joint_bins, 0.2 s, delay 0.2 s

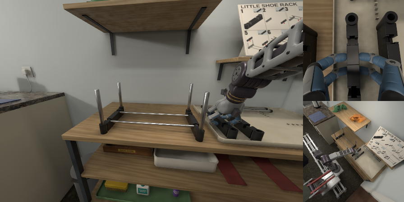R joints 10 -1 114 7 42 76, 801 -70 24, 44 0 -90, -1 -100 0, 24, tips 18 -21 131, 18 19 131, -18 20 131, -18 -20 131. Torso joints 95. Base. Head 7 18. Camera 327 201 271, 94 11 -31, 12 -99 0

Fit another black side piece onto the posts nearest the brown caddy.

128 126 122 127 136 129 13 128 128 128 128 128 128 128 128 128 128 128 128 128 128 128 128 128 128
